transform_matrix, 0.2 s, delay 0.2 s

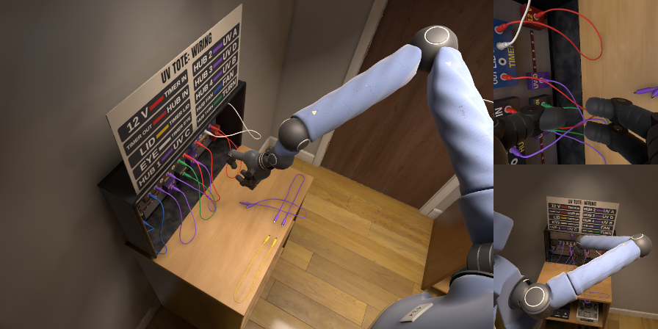R 799 -145 193, 59 11 -80, -78 -15 -60, 19, tips 0 -21 158, 15 20 160, -15 21 160. Base. Camera 311 341 1132, 41 -45 -79, -68 -73 7
matrix: 0.185 -0.785 0.592 0.799 -0.983 -0.151 0.106 -0.145 0.006 -0.601 -0.799 0.193; gripper: 0.019; thumb: 0.000 -0.021 0.158; index: 0.015 0.020 0.160; middle: -0.015 0.021 0.160
base: 0.000 0.000 0.000

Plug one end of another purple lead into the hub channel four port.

matrix: 0.644 -0.566 0.516 0.777 -0.694 -0.716 0.081 -0.147 0.323 -0.410 -0.853 0.183; gripper: 0.020; thumb: 0.000 -0.021 0.159; index: 0.015 0.019 0.160
